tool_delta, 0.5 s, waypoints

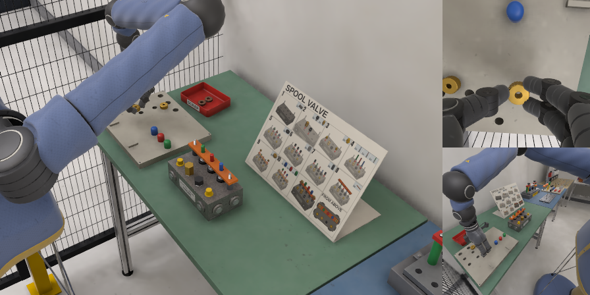R -297 1109 1605, 0 100 1, -83 1 -56, 16, tips 0 -20 175, 15 18 177, -15 20 178. Base. Camera 1174, 0 63 78, 100 0 0

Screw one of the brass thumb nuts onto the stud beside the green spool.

R689477450499500468485t500516493i500488496m500484494 B500500500
